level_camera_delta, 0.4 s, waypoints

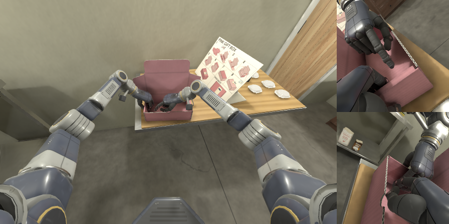R -8 553 488, -20 98 4, -96 -21 18, 0, tips 34 81 95, 29 112 120, 5 40 67, -10 36 66, -23 36 63. L -134 567 517, -2 100 0, -100 -2 -5, 3, tips 15 -38 123, 20 -56 125, 3 -57 123, -12 -58 120, -27 -58 109. Base. Head 0 49. Camera 1365, 0 75 66, 100 0 0

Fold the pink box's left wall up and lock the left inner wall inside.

R487511499500496504500t499498500i500498501m500500497r500501493l502501492 L500501500500500500497t505465481i500522488m501509495r500503499l499502499 B500500500
